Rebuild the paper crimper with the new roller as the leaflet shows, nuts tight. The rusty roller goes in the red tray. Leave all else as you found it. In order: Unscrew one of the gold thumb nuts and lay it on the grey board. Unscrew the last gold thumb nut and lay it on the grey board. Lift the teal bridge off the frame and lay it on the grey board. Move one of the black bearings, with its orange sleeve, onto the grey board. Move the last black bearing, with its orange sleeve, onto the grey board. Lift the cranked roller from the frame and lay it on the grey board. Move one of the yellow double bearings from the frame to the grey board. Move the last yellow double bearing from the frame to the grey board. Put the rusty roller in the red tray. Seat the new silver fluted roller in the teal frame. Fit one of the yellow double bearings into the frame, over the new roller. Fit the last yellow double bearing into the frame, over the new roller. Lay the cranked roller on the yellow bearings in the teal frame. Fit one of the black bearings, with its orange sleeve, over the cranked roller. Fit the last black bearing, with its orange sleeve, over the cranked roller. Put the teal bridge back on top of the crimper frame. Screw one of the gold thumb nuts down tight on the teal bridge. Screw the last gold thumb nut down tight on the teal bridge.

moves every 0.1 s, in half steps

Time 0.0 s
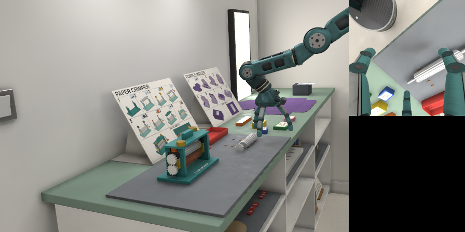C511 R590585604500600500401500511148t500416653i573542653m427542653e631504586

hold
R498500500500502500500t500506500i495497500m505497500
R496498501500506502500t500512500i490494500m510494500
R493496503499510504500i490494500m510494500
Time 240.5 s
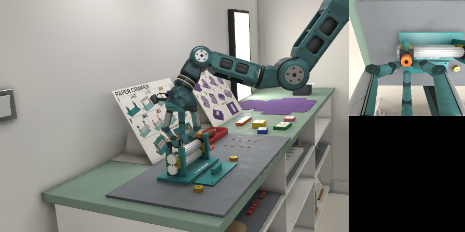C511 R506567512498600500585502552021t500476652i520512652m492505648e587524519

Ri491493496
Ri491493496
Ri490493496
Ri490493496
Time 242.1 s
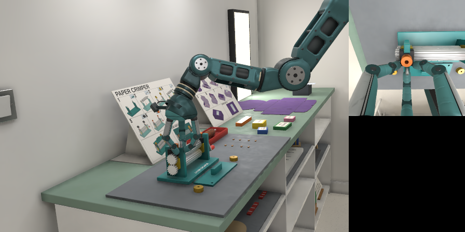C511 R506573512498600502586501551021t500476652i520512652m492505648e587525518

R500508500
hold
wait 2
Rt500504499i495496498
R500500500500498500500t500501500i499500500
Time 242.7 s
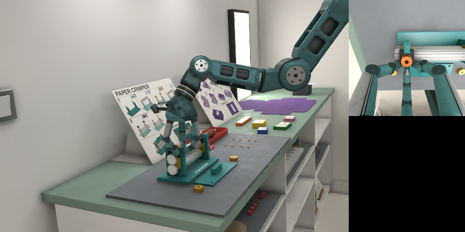C511 R506574512498600502586501551021t500476652i520512652m492505648e587525518

Rt500499500i501500500m499501500
Rt500499499i501501499m498501500
Rt500498499i501501499m497502500
hold
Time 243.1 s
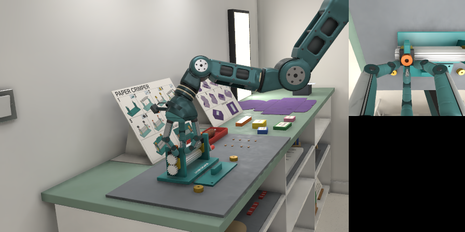C511 R506574512498600502585501552025t500474652i522513652m490506648e587525518

R500498500t500499500
R500490500
R500480500t500501500m496502501
R500468500m492505503
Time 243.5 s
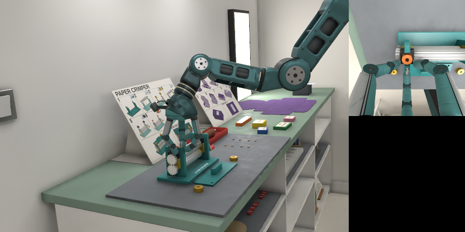C511 R506572512498600501585501552028t500473652i523513652m488507648e587525518

R502458500t500499501i502501501m489506504
R508454503t500498501m491505504
R515458507m494504502
R526470512
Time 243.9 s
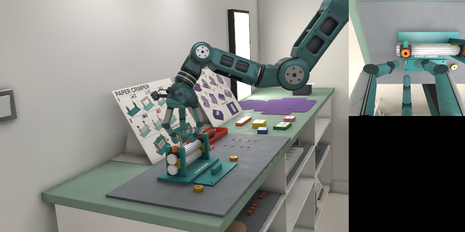C511 R507563512498600502585501552038t500472652i524514653m478513652e587525519

R536486516
R547506520498500498500m499501500
R555520523
R563538526498500498500
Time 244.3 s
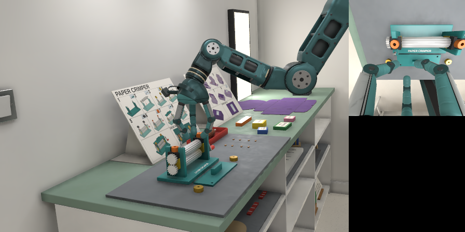C511 R516563516498600501586501552039t500472653i524514653m476514652e594529520

R563550526
R555558523
R543556519498498498500
R530550513
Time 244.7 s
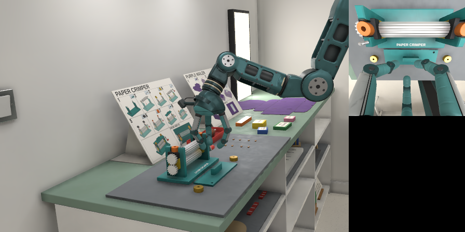C511 R528574521499600500585501552039t500472653i524514653m476514652e606535521

R521546509500500498500
R512536504
R506524503
R502512500
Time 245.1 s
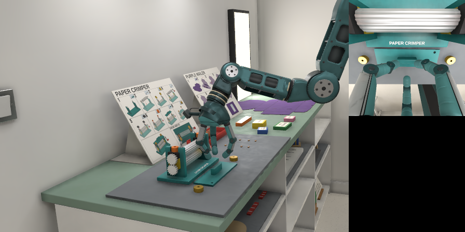C511 R531582522500600500585500552039t500472653i524514653m476514652e610536521

hold
hold
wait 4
R498506502
R495514503
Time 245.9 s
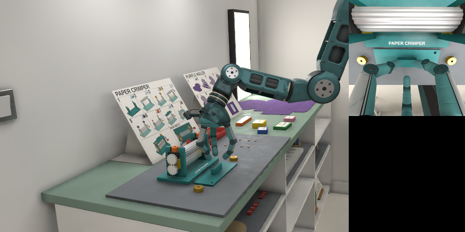C511 R531583522500600500585500552039t500472653i524514653m476514652e610536521

R491526505500502500500
R491532505
R493534503500502500500
R498530502
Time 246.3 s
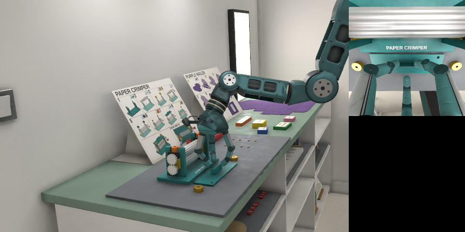C511 R529589523500600500586500551039t500472653i524514653m476514652e609536521

R500524500
R502520500
hold
R500504500
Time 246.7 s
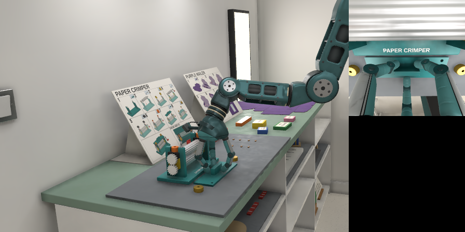C511 R529593523500600500586500551039t500472653i524514653m476514652e609536521

hold
Rt500506500i494497500m504498500
Rt500511500i490494500m509495500
Rt500512500i489494499m510494500
Rt500505500i494497499m509495500
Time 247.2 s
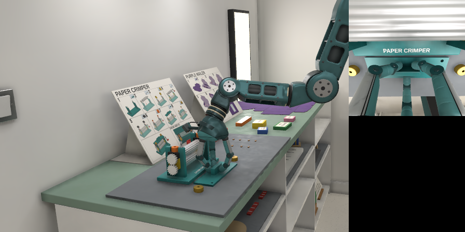C511 R529593523500600500586500551022t500481653i517510653m482510652e609536521

Rt500504500i496498500m504497500
Rt500504498i495497497m504498497
Rt500508496i490494494m509495494
Rt500511494i486492491m514492491
Ri488493493
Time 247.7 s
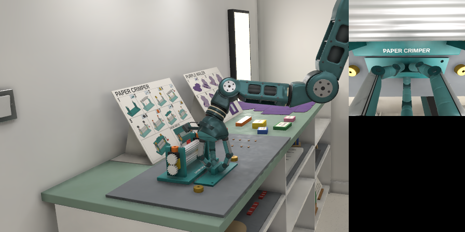C511 R529593523500600500586500551014t500486651i512507650m483510652e609536521

Rm514492493
Rt500506497
hold
Ri491495495
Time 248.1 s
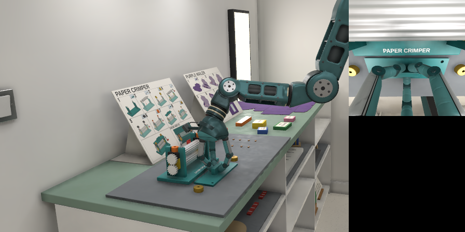C511 R529593523500600500586500551013t500488650i510506650m483510652e609536521

hold
hold
R500498500
hold
hold
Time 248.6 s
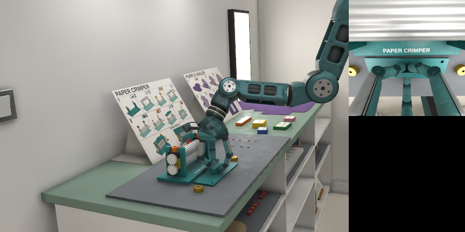C511 R529593523500600500586500551012t500488650i510506650m483510652e609536521

R500488500
R500474500
R500460500
R500446500
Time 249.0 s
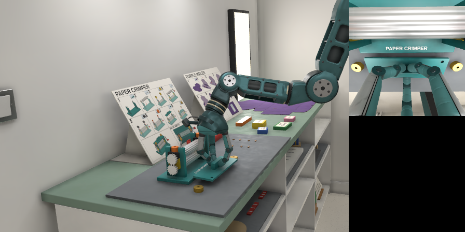C511 R529587523500600500586500551012t500488650i510506650m483510653e609536521

R496428501
R491416505
R482408509
R475406514498500498500
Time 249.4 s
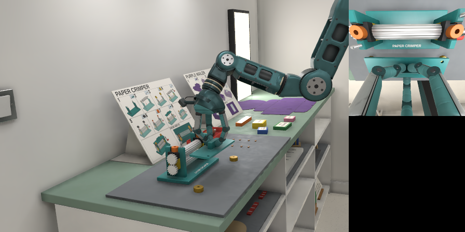C511 R527570524500600500586500551012t500488650i510506650m483510653e605534522

R467414519
R460434524499500496500
R451458528499498496500
R445478529498498498500
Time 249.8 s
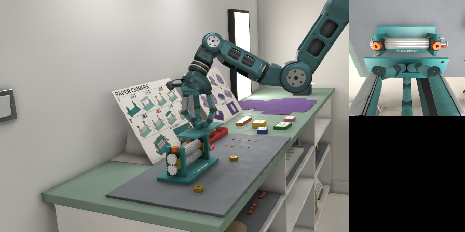C511 R518558529502600499585499552012t500488650i510505650m483510653e592528526

R449498528498500498500
R455508525498500498500
R467512519
R478510513
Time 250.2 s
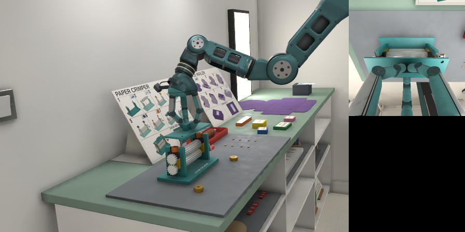C511 R509560534504600498585498552012t500488650i510505650m483510653e584521530

R491506507500500500500
hold
hold
hold
hold
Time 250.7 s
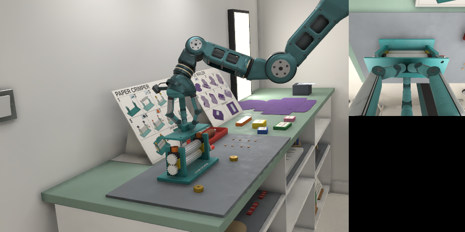C511 R508561535504600498585498552012t500488650i510505650m483510653e583520530

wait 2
R500500500
R498502500498498498500
R498502500499498496500
R498502502499498496500
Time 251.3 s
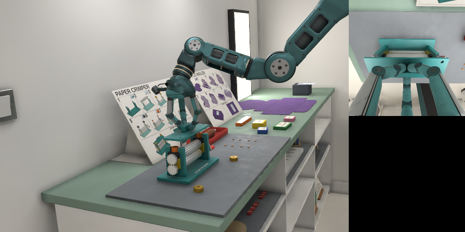C511 R508561535505600497585497553012t500488650i510505650m483510653e582520530

hold
hold
hold
hold
hold
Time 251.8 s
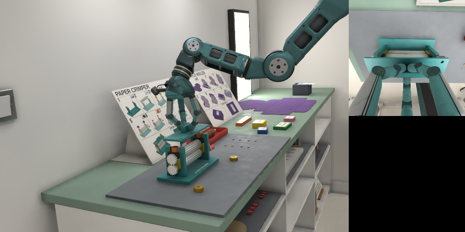C511 R508562535506600497585496553012t500488650i510505650m483510653e581519531

R500500498500500498500
R500504498
R500506500
R500510500
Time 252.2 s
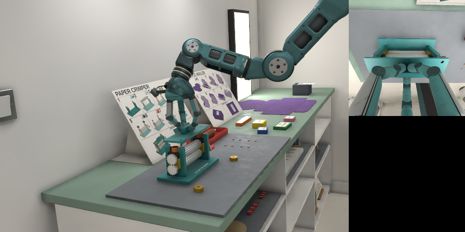C511 R508563535507600497584495553012t500488650i510505650m483510653e581519530

R500514500
R500516500
R500512500
R500508500
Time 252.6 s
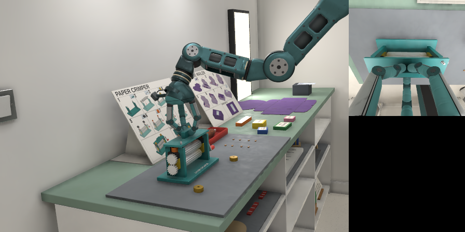C511 R508566535507600497584495553012t500488650i510505650m483510653e582519530

R502504500
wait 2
R500498500
R500500500
Rt500500499i497498498m510494495
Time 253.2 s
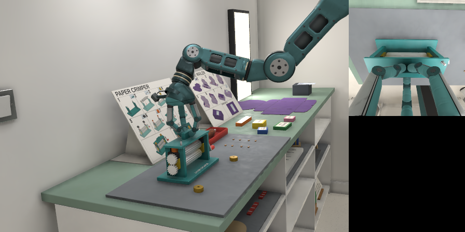C511 R508567535507600497585495553012t500488650i510505650m483510653e582520530

Rt500492501i506504501m501499498
Rt500486503i512507503m495503500
Rt500486503i513508503m495503500
Ri511506502m494503500
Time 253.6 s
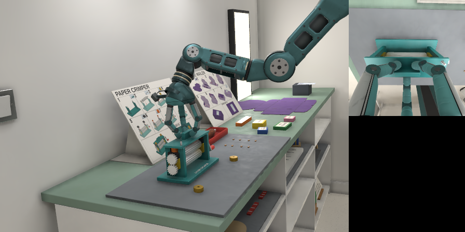C511 R508566535507600497584495553032t500475653i520512652m479512652e582519530

Rt500497500i505503501m497502500
R500498500i501501500m499500500
R500490498
R500478498
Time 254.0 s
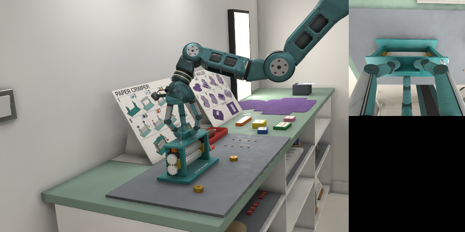C511 R508566535507600497585495553037t500473652i523514653m477513652e582519530

R500468498
R501462496t500499500m499500500
R503468484502500500500
R505476470
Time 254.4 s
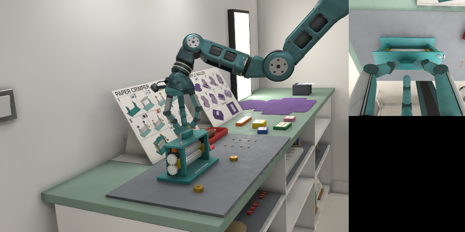C511 R508559533507600498585496553037t500473652i523513653m477513652e581519530

R508490451502500502500
R509500435
R513516419501500504500
R514530411
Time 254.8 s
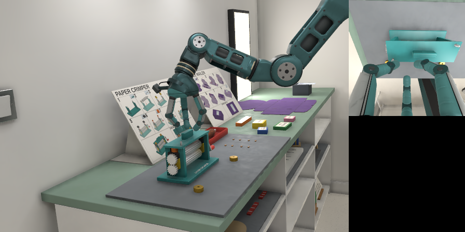C511 R510560519504600499585497553038t500473652i523513653m476514652e584522523

R515544407501500504500
R513554407501500504500
R512564415501502504500
R512572425
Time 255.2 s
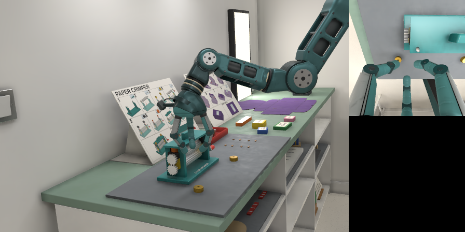C511 R513571500502600500585498552038t500473652i523513653m476514652e590527515

R510572441499500504500
R507570455
R505562472
R503552484
